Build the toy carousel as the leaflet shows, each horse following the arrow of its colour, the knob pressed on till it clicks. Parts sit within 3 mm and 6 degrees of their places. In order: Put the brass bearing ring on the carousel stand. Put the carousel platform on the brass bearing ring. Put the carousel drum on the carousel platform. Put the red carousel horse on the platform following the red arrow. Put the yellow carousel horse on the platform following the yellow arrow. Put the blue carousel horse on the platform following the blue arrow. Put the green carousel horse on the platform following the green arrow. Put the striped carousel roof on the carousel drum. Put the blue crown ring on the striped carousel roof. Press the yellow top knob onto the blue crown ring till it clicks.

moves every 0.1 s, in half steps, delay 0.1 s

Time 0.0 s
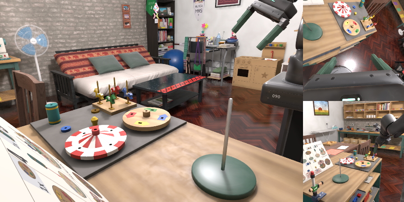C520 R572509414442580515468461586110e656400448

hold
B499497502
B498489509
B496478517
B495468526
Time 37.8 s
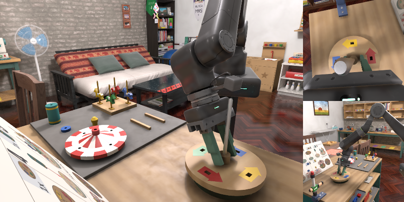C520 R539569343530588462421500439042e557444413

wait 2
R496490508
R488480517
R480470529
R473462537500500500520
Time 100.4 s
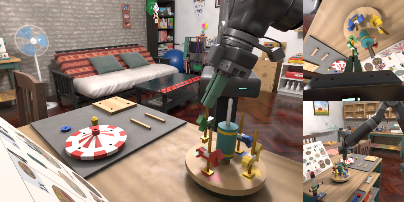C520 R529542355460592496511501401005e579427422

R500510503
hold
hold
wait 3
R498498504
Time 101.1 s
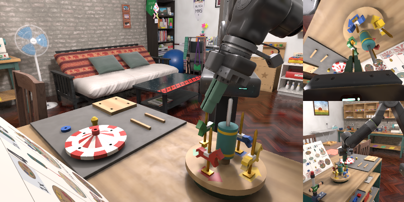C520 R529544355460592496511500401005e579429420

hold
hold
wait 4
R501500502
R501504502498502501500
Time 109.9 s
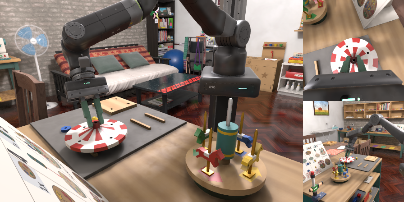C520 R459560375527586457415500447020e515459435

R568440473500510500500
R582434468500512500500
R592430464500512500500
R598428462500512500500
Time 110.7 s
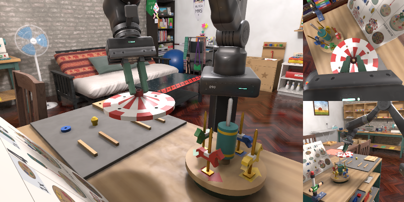C520 R496531359518587453406500465020e548426438

R589440464500512500500
R580452469500510500500
R570470475
R562486478
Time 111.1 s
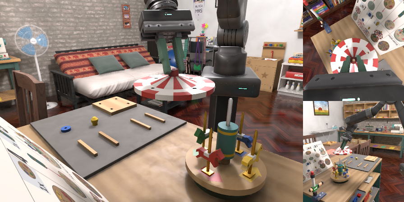C520 R515519352514587452404500473020e561419440

R555496479
R552502481
R552506481
R550508483498502501500
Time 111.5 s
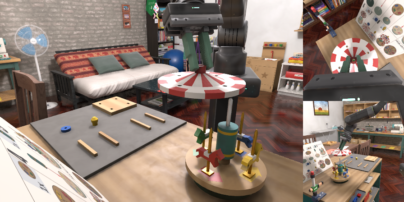C520 R525519348514587452404500473020e565418439

R549508484
R544506485
R535504490
R525504493
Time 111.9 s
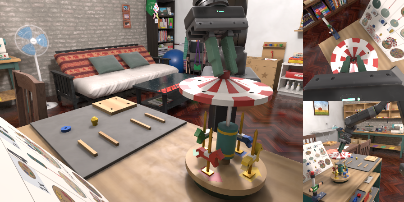C520 R536521344513587451403500474020e570418437

hold
hold
hold
R501498502
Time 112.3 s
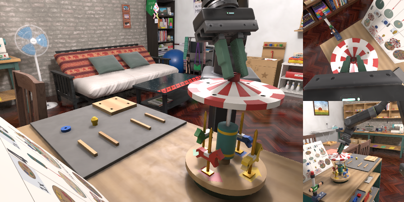C520 R539522342513587452403500474020e572418437

hold
R501502502
R500508503499500498500
R500512503
R500510503
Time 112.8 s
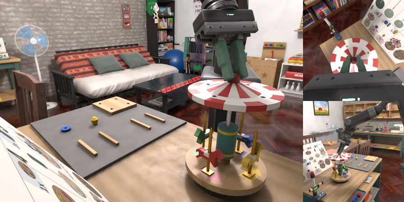C520 R539523342513586451403500474020e571418436

R501508502
R501508502
hold
R501500502
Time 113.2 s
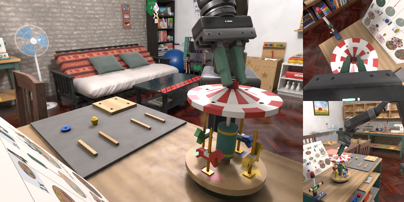C520 R539526342513586451403500474020e571419435

hold
hold
R501514502
R501530502
R501534502
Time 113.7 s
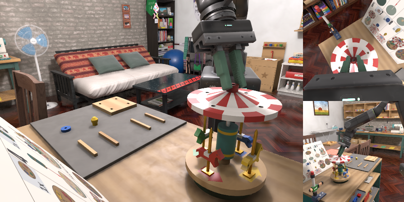C520 R539530342513586451403500474020e570421433

R503528503
R503520503
R501514502
hold
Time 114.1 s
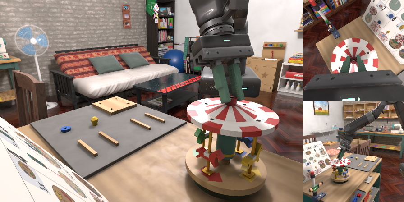C520 R539535342513586451403500474020e569422431

hold
hold
R501500502
R501504502
R501508502
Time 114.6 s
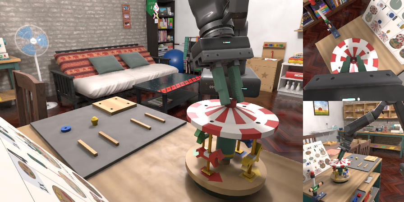C520 R539535342513586451403500474020e569423431

R501508502
R501508502
R501508502
R501508502
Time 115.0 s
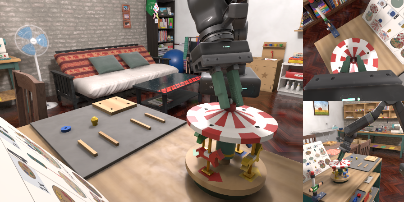C520 R539538342513586451403500474020e568424429

R501508502
R501506502
hold
hold
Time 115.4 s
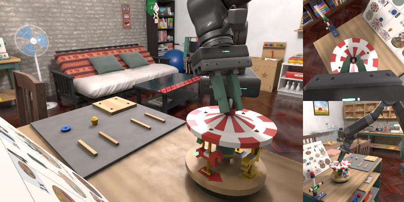C520 R539540342513586451403500474020e568424428

R501498502500500500518
hold
hold
hold
hold
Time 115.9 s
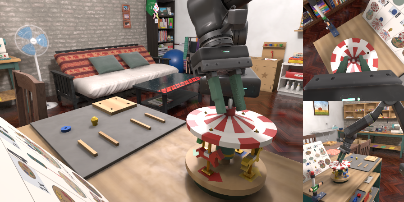C520 R539540342513586451403500474038e568425428

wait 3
R500500503
hold
R500498503
hold
hold
R501490507
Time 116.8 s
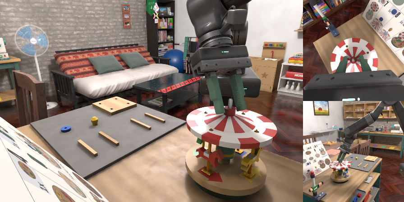C520 R538540342513586451403500474038e568425428

R498478514
R492462525
R482456532500500500516
R459470541503506500500
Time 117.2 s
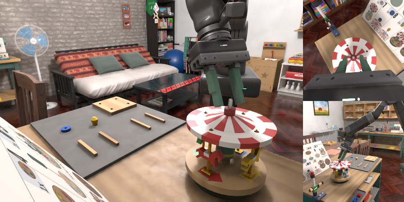C520 R538535345513586451403500474038e568422432

R432492547503512500500
R409514550503516500500
R396526550503520500500
R391532552503520500500
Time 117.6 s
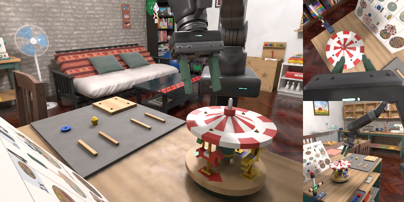C520 R524533355510587452402501481054e563420437

R389534553501520502500
R389534553501522502500
R389534553501522502500
R389532553501522502500
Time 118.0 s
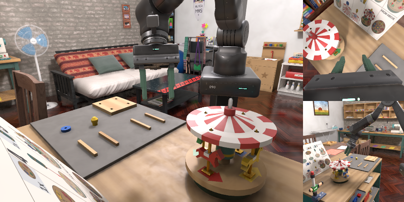C520 R499541366502588452400501497054e550425438

R390532555500522500500
R390532555500520500500
R389534553501520502500
R391532552500522503500
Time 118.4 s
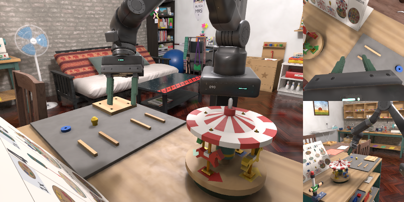C520 R471549379494588453401501515054e533434441

R391532552498522501500
R390532555498520501500
R392532554497520503500
R398530549497520503500
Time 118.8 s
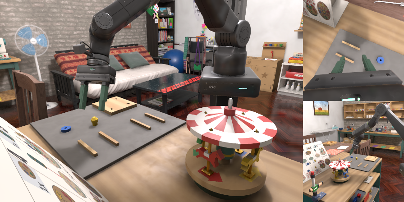C520 R450556389487588454404501528054e522442444

R405528545500520503500
R425526537500516503500
R444524527498512501500
R470522514498506501500
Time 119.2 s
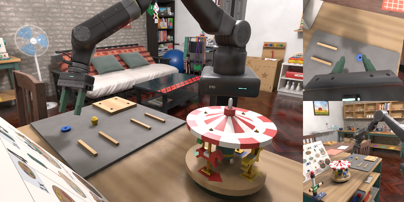C520 R428564399480587455409501542054e509455448

R488520504
R500510500
hold
hold
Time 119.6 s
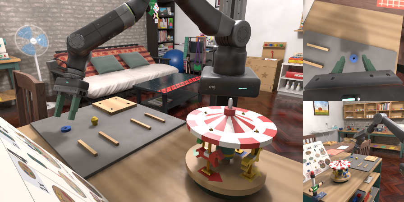C520 R424567400479587455410501543054e508458448

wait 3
R503496500
hold
hold
R503498500
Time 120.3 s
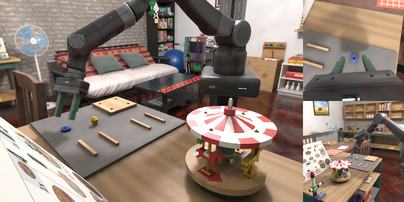C520 R425567400479587455410501543054e508458448

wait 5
R502512499
R500526497
R500532497
R499524496500500503500
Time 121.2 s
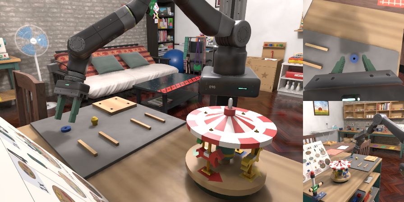C520 R425570399479587455410501543054e507460447

R499520496
R500518497
R500512500
hold
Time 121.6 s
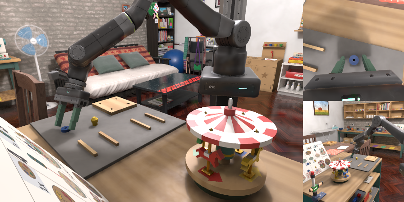C520 R424576398478587455410500543054e506464446

R501500502
R503500500500500500471
hold
hold
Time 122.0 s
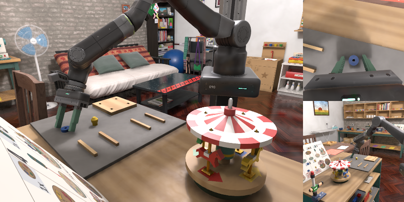C520 R424577398478587455410500543054e505465445

hold
hold
hold
hold
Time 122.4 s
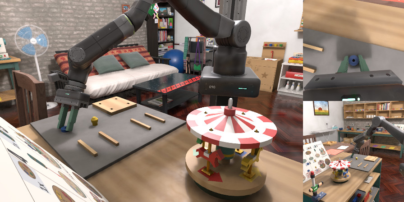C520 R424577398478587455410500543030e505465445

R501496502500500500494
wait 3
R503488500
R504478502
R507464499
